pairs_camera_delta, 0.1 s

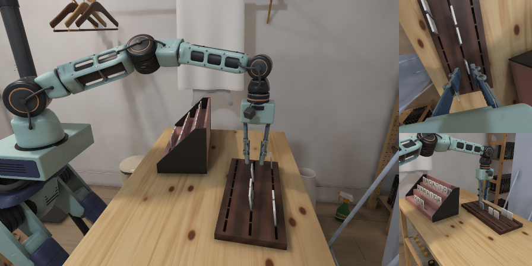R 176 77 803, 2 94 35, -98 -6 21, 31. Base. Camera 482, -3 -92 -38

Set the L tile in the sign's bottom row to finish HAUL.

position x=+0 y=+4 z=+2 rotation rx=+0.0 ry=+0.0 rz=-0.3 | base forward=+0 left=+0 turn_left=+0.0
